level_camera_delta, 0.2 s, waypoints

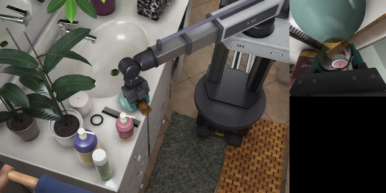R -47 1201 737, 18 95 -25, 80 0 60, 53. Base. Camera 1257, -2 84 54, 100 2 0

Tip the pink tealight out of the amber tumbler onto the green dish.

R500499500499500500492 B500500500
